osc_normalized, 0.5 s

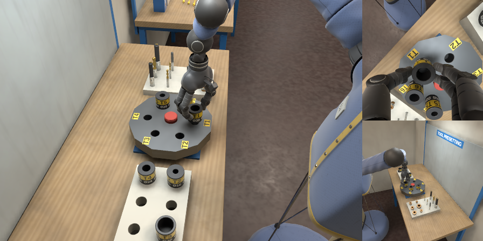R 573 -96 131, 1 1 -100, 57 82 2, 44, tips 0 -34 176, 15 33 178, -15 33 178. Base. Camera 360 629 805, 25 -67 -70, -94 -34 0

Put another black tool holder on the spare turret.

[0.001, 0.001, -0.104, 0.003, -0.010, 0.000, 0.61, 0.000, 0.000, 0.000, 0.000, 0.000, 0.000, 0.000, 0.000, 0.000, 0.000, 0.000, 0.000]
